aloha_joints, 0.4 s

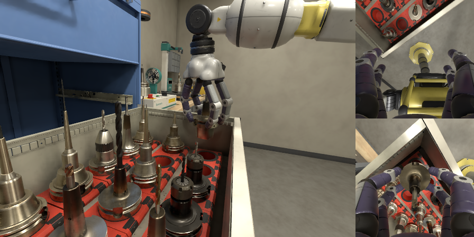R joints 112 5 -113 39 -70 98 30, 928 -215 167, 1 -18 -98, -100 1 -1, 81, tips 30 -53 234, 29 54 234, -29 50 234, -29 -48 234. L joints 146 32 -100 106 -40 97 -17, 441 158 399, 0 0 -100, 0 -100 0, 202, tips 29 117 235, 29 -117 235, -29 -117 235, -29 117 235. Torso joints 464. Camera 484 253 310, 78 -59 -23, -59 -81 5
[2.553, 0.559, -1.746, 1.852, -0.690, 1.696, -0.294, 1.00, 0.029, 0.117, 0.235, 0.029, -0.117, 0.235, -0.029, -0.117, 0.235, -0.029, 0.117, 0.235, 1.951, 0.086, -1.980, 0.680, -1.217, 1.717, 0.527, 0.40, 0.030, -0.053, 0.234, 0.029, 0.054, 0.234, -0.029, 0.050, 0.234, -0.029, -0.048, 0.234, 0.464]

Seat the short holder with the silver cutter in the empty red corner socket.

[2.555, 0.562, -1.745, 1.856, -0.689, 1.695, -0.292, 1.00, 0.029, 0.117, 0.235, 0.029, -0.117, 0.235, -0.029, -0.117, 0.235, -0.029, 0.117, 0.235, 1.917, 0.114, -1.999, 0.733, -1.226, 1.693, 0.643, 0.33, 0.030, -0.031, 0.229, 0.029, 0.022, 0.226, -0.029, 0.019, 0.226, -0.029, -0.018, 0.226, 0.464]
